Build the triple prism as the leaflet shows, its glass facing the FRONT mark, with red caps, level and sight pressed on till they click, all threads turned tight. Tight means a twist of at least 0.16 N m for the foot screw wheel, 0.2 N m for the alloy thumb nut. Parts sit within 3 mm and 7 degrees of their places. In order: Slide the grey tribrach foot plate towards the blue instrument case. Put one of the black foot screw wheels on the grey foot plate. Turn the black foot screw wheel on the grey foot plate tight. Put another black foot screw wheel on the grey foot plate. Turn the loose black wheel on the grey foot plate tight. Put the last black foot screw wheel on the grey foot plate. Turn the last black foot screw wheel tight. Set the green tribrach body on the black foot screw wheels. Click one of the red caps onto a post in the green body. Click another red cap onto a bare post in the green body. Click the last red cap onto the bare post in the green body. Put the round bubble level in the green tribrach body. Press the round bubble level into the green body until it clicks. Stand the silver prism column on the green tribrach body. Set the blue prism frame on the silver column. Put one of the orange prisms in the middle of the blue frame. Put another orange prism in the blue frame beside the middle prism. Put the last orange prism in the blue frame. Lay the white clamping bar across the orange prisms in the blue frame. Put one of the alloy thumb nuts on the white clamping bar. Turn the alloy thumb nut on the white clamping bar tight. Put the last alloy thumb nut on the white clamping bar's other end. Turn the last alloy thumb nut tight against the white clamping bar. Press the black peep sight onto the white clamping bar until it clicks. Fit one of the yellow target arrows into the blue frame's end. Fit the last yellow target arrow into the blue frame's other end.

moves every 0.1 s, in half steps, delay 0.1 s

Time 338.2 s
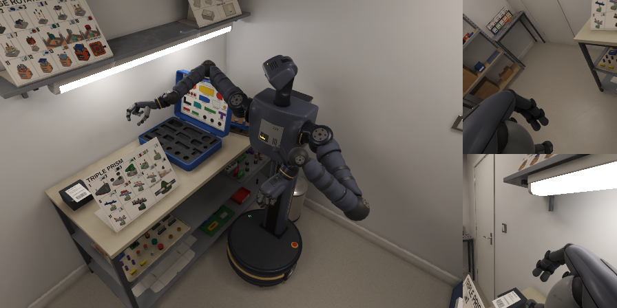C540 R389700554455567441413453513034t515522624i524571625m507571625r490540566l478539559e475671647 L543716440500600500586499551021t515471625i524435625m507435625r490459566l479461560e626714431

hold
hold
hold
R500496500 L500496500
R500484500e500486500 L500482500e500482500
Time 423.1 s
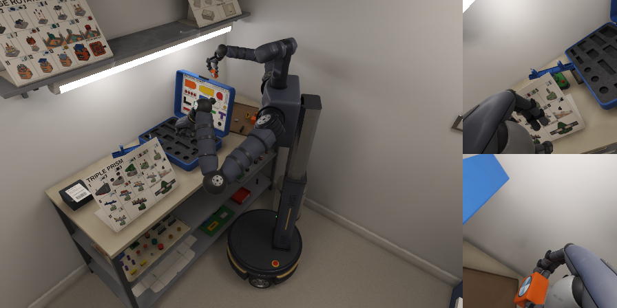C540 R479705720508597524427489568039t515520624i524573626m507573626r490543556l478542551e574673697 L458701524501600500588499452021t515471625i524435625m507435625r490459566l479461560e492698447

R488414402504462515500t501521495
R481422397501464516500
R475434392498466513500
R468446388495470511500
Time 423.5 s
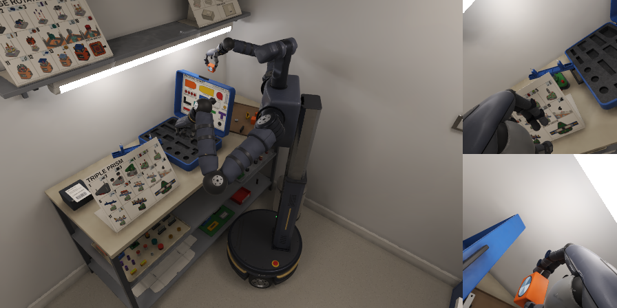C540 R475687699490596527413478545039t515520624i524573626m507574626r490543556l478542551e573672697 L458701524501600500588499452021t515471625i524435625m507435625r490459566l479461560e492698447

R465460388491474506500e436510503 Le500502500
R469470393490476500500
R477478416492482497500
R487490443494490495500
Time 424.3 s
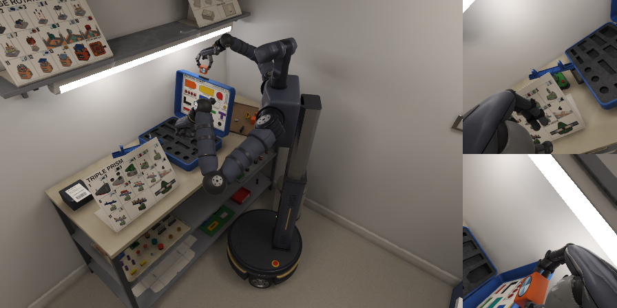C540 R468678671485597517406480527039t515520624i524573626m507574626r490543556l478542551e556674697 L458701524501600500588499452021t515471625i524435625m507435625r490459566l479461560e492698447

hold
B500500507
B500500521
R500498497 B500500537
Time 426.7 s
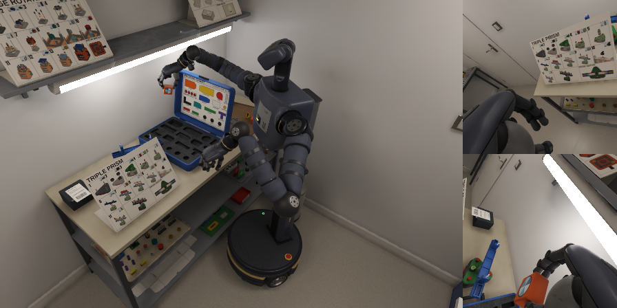C540 R424677603480598507405482476039t515520624i524573626m507574626r490543556l478542551e486675668 L489701472500600500600500501021t515471625i524435625m507435625r490459566l479461560e556698422

R455506474503494483500
R452518471503494483500
R451528470504494485500
R453536473504494485500
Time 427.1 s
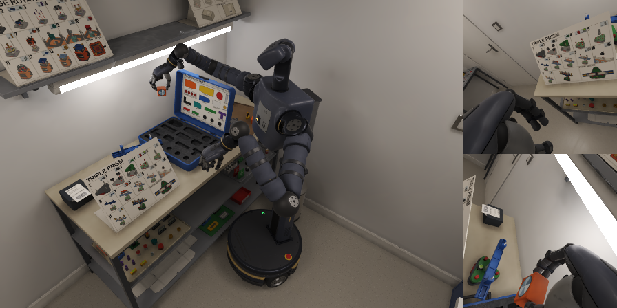C540 R414680598492599508404495472039t515520624i524573626m507574626r490543556l478542551e476676658 L488701471501600500600499501021t515471625i524435625m507435625r490459566l479461560e556698422

R453544475503492488500
R453552475502492490500
R454556477499494494500
R458558480498496496500
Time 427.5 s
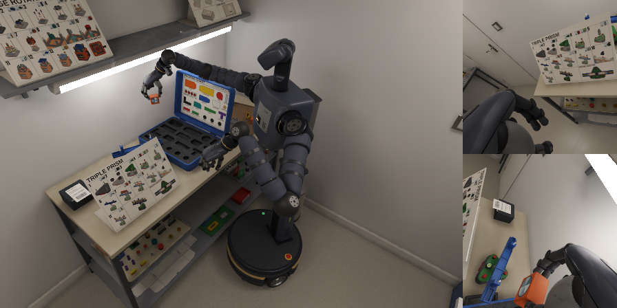C540 R404690593501599510406504466039t515520624i524573626m507574626r490543556l478542551e470679651 L489701472501600500600499501021t515471625i524435625m507435625r490459566l479461560e556698422

R459560482498494496500
R456562481497494497500
R453568480496494500500e488518479
R450576477494492501500
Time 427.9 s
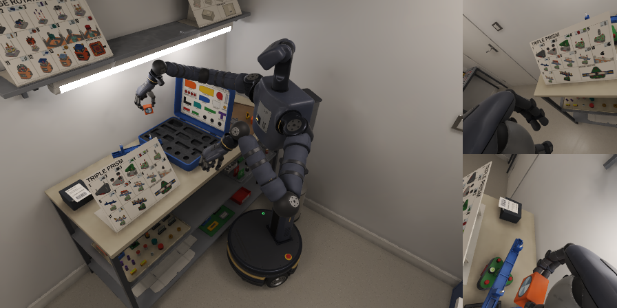C540 R395704588504600508408507462039t515520624i524573626m507574626r490543556l478542551e467684646 L489701472500600500600500501021t515471625i524435625m507435625r490459566l479461560e556698422

R446578474495492502500
R452574476495494502500
R460566479494494505500
R468558484494494505500
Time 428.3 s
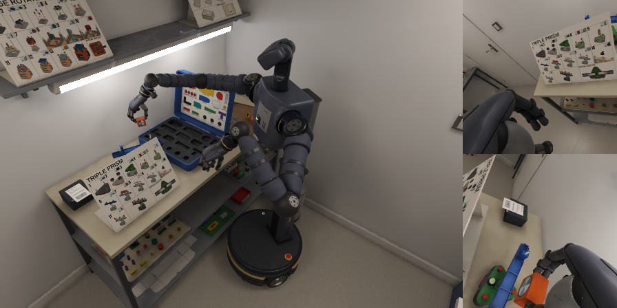C540 R384720583503600505410505457039t515520624i524573626m507574626r490543556l478542551e465690640 L488701471501600500600499501021t515471625i524435625m507435625r490459566l479461560e556698422

R474554487495496504500
R478554490497496503500
R481558491497496503500
R483562492497496503500
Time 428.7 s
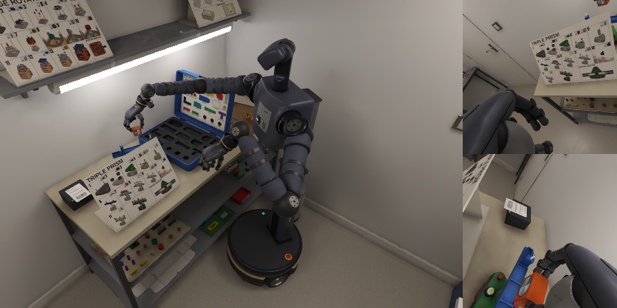C540 R378733580501600502411501454039t515520624i524573626m507574626r490543556l478542551e464695636 L489701472501600500600499501021t515471625i524435625m507435625r490459566l479461560e556698422

R487564495499496503500
R494560496500496500500
R497548499500496500500
R500526500
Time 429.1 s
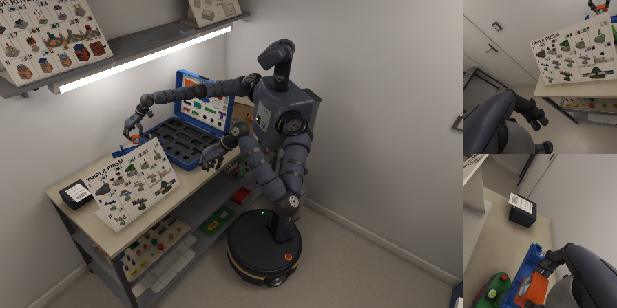C540 R376745579500600501413501451039t515520624i524573626m507574626r490543556l478542551e464699633 L488701471501600500600499501021t515471625i524435625m507435625r490459566l479461560e556698422

hold
hold
hold
hold
R500508500
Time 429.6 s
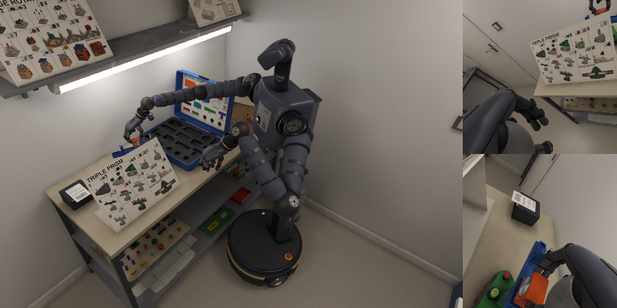C540 R376748579500600501413500450039t515520624i524573626m507574626r490543556l478542551e465701632 L489701471501600500600499501021t515471625i524435625m507435625r490459566l479461560e556698422

R500516500
R500516500
R500510500
R499508498
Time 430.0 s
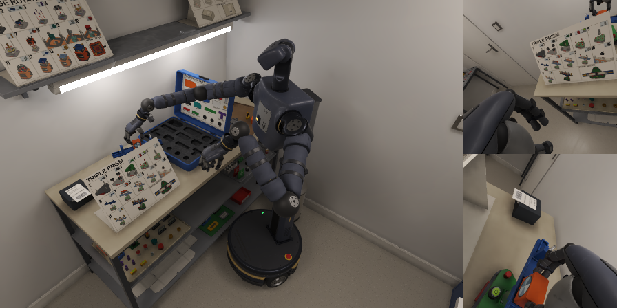C540 R375751579500600501413500451039t515520624i524573626m507574626r490543556l478542551e465702632 L489701471501600500600499501021t515471625i524435625m507435625r490459566l479461560e556698422

R500508500
R500506500
hold
R502500499
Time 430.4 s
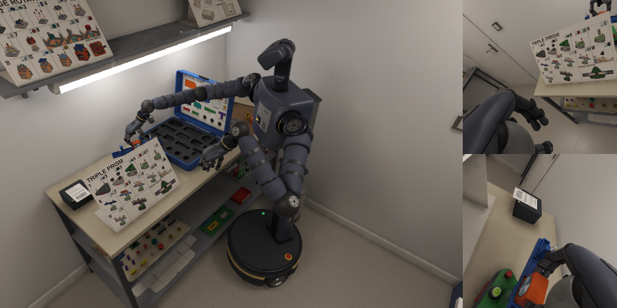C540 R375752579500600501413500450039t515520624i524573626m507574626r490543556l478542551e465703631 L489701471501600500600499501021t515471625i524435625m507435625r490459566l479461560e556698422

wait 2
Rt501512498i500494499m500494498
Rt500501500i500499500m500499500
Rt500499500i500501500m500501500
Rt500498500i500503500m500503500
Rt500497500i500504500m500504500
Rt500494500i500507500m500507500r500499502l500499501
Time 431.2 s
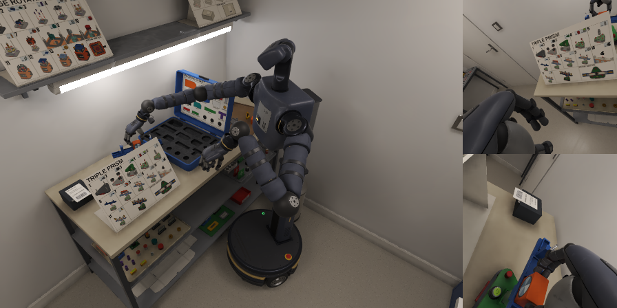C540 R375752579500600501413500450044t515517624i524576626m507576626r490543556l478542551e465703631 L489701471501600500600499501021t515471625i524435625m507435625r490459566l479461560e556698422

Ri500505500m500505500r500498504l500499504
R500500500t500497500r501497505l501498506
Rr500499506l500500504
Rm499499500l500500502
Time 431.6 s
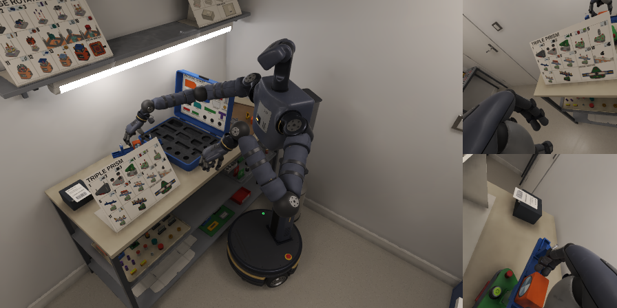C540 R375753579500600501413500450054t515512625i524581626m507582626r490540561l478540556e465703631 L489701471501600500600499501021t515471625i524435625m507435625r490459566l479461560e556698422

Ri500499500r500500504l500500502
Rr500500502
Rr500500502
Rr500500502l501500501
R500490500e497490503
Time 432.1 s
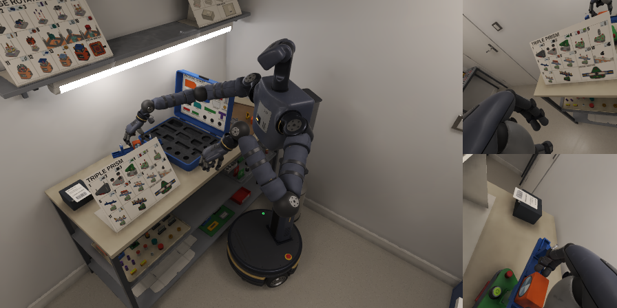C540 R375753579500600501413500450054t515512625i524581626m506581626r490541565l478540558e465703631 L489701471501600500600499501021t515471625i524435625m507435625r490459566l479461560e556698422

R500474500l500500501e496484506
R500452500501498502500t500501500m500499500l500499501e498480510
R504436500502494505500t501509499i500496499m500495498r500500499e499476516
R508424498505492506500t500503500i500497500m500497500r500499500
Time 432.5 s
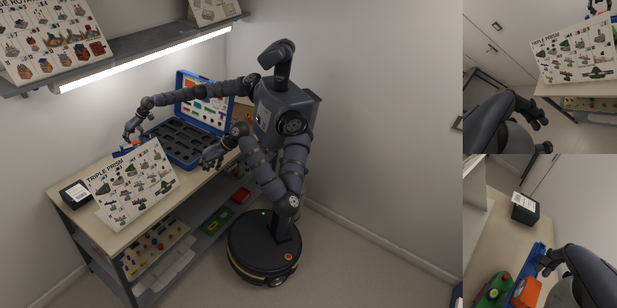C540 R375744579498600502414499449050t515514624i524580625m506579625r490540566l478539559e464698634 L489701471501600500600499501021t515471625i524435625m507435625r490459566l479461560e556698422

R514422496507490506500t500507499i500496499m500496499r500500499
R518424496507488506500t501517497i499491499m500491498r500500497l501501498
R522434495506488504500t500499500i500499500m501500500r500501500l501500500
R526442495505490502500i500502501r500500501
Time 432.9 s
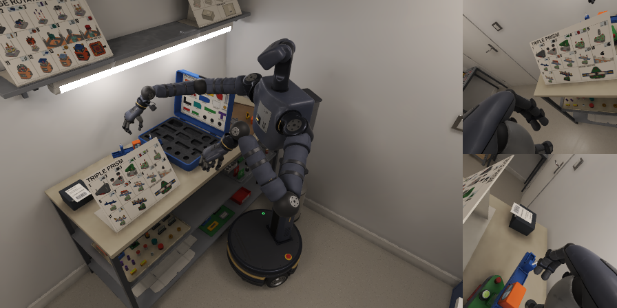C540 R378729579493600506418498443032t516526623i523573625m506572624r490540564l479539558e464694636 L489701471501600500600499501021t515471625i524435625m507435625r490459566l479461560e556698422

R532444494504490500500
R537444494504488500500l500500501
R543444493504488500500t500499500
R545446493504488500500
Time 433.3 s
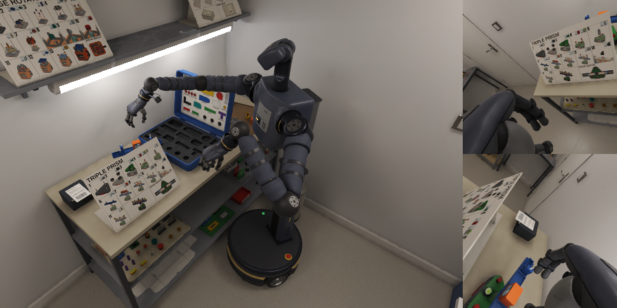C540 R385717577492599509423499436045t515517624i524577626m507577625r490540566l479539559e465690640 L489701472501600500600499501021t515471625i524435625m507435625r490459566l479461560e556698422

R542450496505490498500
R543452498505492498500
R548446498504492500500e506474517
R554440497506492504500e506470519
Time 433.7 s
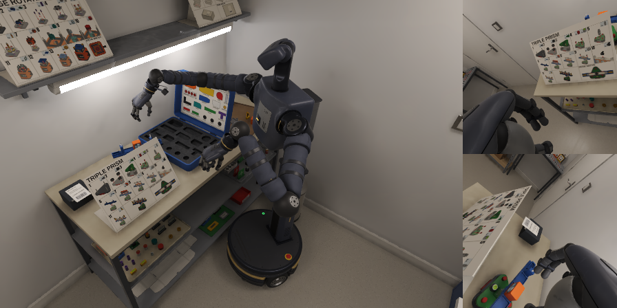C540 R396705577491599512428502430045t515517624i524577626m507577625r490540566l479539560e466685644 L488701471501600500600499501021t515471625i524435625m507435625r490459566l479461560e556698422

R561434499509492505500
R568432500511494506500
R572430500515494509500
R568438504516496510500
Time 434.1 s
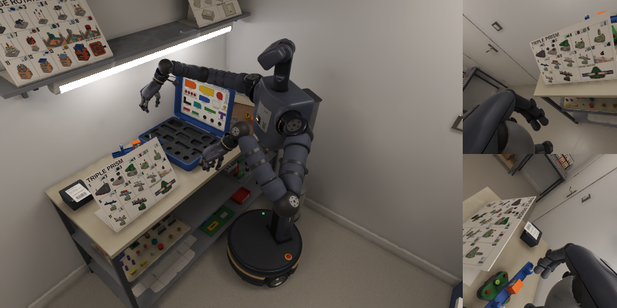C540 R410690577484597520432504427045t515517624i524577626m507577625r490540566l479539560e468678647 L489701472501600500600499501021t515471625i524435625m507435625r490459566l479461560e556698422

R553454505513498509500
R535472504510498507500
R514488502
hold
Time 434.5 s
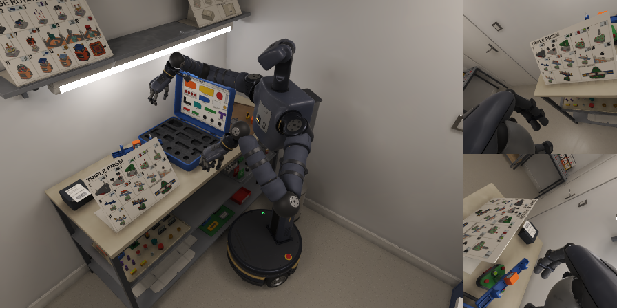C540 R418683578479594526432505426045t515517624i524577626m507577625r490540566l479539560e468675648 L489701471501600500600499501021t515471625i524435625m507435625r490459566l479461560e556698422

R497500499502500499500
hold
hold
hold
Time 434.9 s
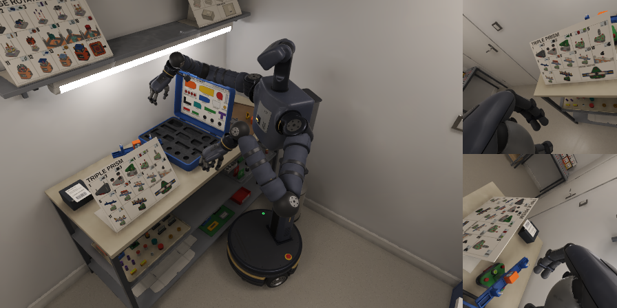C540 R418683578479594527432506427045t515517624i524577626m507577625r490540566l479539560e468675648 L489701471501600500600499501021t515471625i524435625m507435625r490459566l479461560e556698422

hold
B500500497
B500500490
B500500480
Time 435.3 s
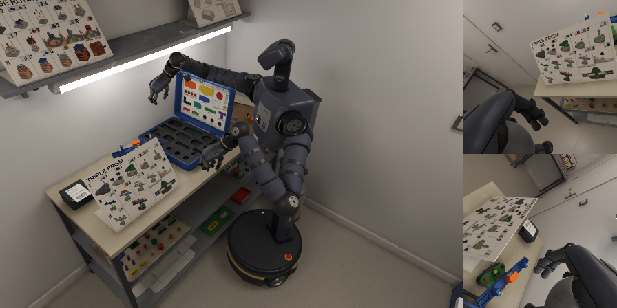C540 R418683579479594527432506427045t515517624i524577626m507577625r490540566l479539560e469675649 L488701472501600500600499500021t515471625i524435625m507435625r490459566l479461560e555698422

R502500504 B500500471
B500500463
B500500456
R499500503 L499500503 B500500449
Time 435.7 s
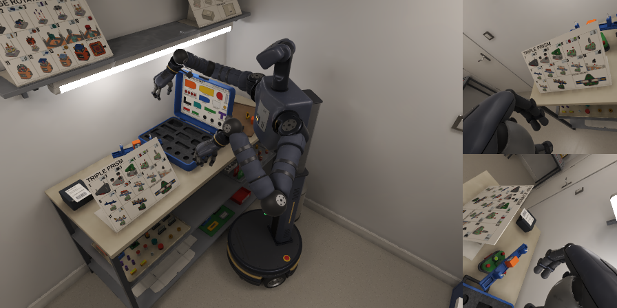C540 R421683596482594529424506435045t515517624i524577626m507577625r490540566l479539560e479675660 L479701482501600500599499489021t515471625i524435625m507435625r490459566l479461560e541698425

L499500503 B500500442
R501500502 B500500436
R502500503 B500500431
B500500427
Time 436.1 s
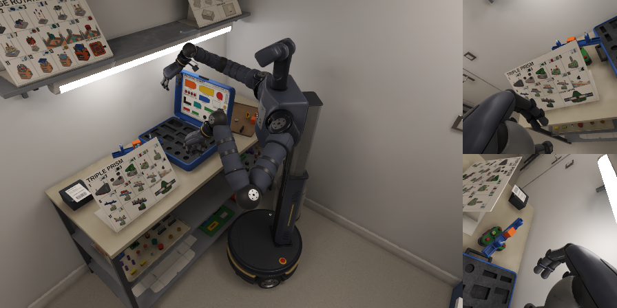C540 R430684619487594532415506448045t515517624i524577626m507577625r490540566l479539560e494675671 L468701498501600500596499474021t515471625i524435625m507435625r490459566l479461560e523699430

B500500423
B500500419
B500500417
B500500416
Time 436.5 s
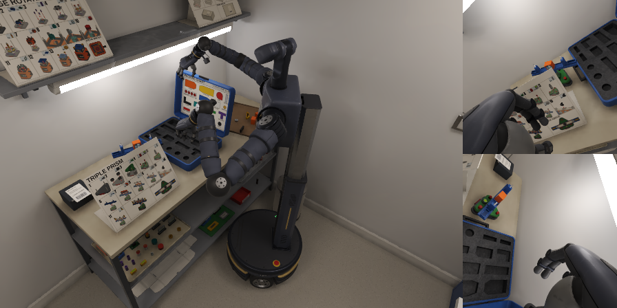C540 R448684651495594534405506469045t515517624i524577626m507577625r490540566l479539560e522675687 L458701524501600500588499452021t515471625i524435625m507435625r490459566l479461560e496699445

B500500416
B500500416
B500500418
L500500500 B500500420
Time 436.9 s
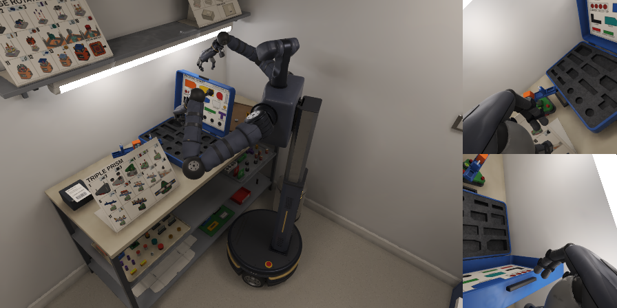C540 R479684683504594534400506496045t515517624i524577626m507577625r490540566l479539560e564675696 L453701558501600500571499429021t515471625i524435625m507435625r490459566l479461560e465698474

B500500424
B500500428
B500500432
B500500437
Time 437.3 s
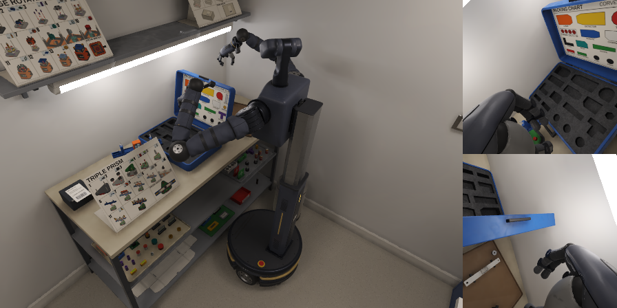C540 R505684698511594532401506516045t515517624i524577626m507577625r490540566l479539560e588675696 L455701581500600499556499417021t515471625i524435625m507435625r490459566l479461560e453699494

B500500444
L500498498 B500500452
B500500459
R498498498 B500500466
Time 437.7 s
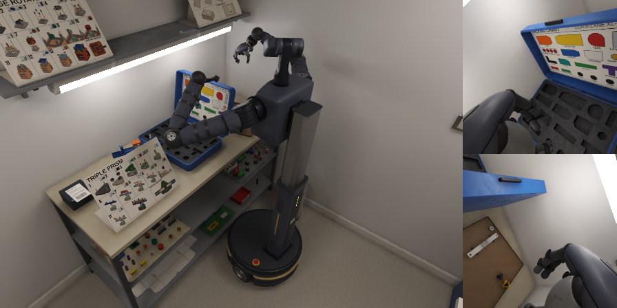C540 R531684708516594530406506533045t515517624i524577626m507577625r490540566l479539560e615675690 L462701601500600499541499409021t515471625i524435625m507435625r490459566l479461560e443698519

B500500474
R496500498 L498500498 B500500482
R496500498 L498500496 B500500491
hold
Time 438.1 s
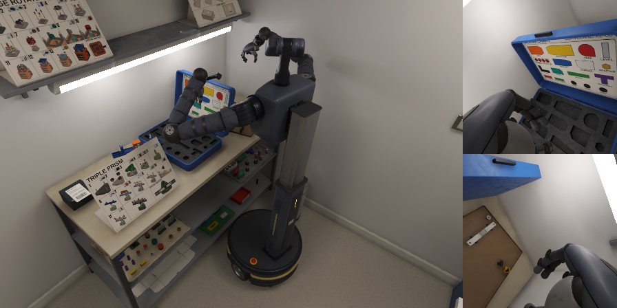C540 R540684710518594529408506538045t515517624i524577626m507577625r490540566l479539560e622675688 L464701607500600499535499406021t515471625i524435625m507435625r490459566l479461560e441698527

hold
hold
hold
hold
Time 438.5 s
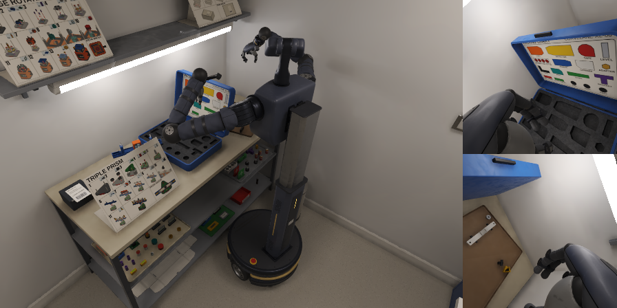C540 R539683710518594529408506538045t515517624i524577626m507577625r490540566l479539560e622675688 L464701607500600500535499406021t515471625i524435625m507435625r490459566l479461560e441698526

R504518504496504502500
R509542507492510507500
R517572511489518511500
R523592514485522513500
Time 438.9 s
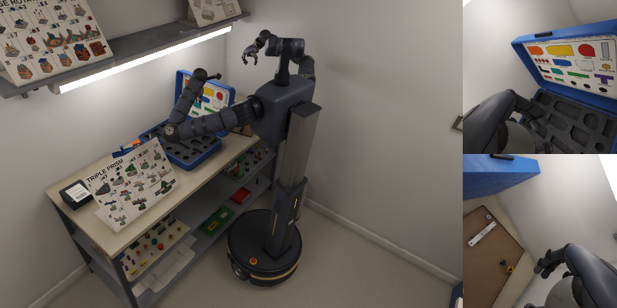C540 R540689711516595525410505542045t515517624i524577626m507577625r490540566l479539560e624677687 L464701607500600500535499406021t515471625i524435625m507435625r490459566l479461560e441698526

R527600514485524513500
R527598512487524511500
R523590508489520509500
R521580506490518507500
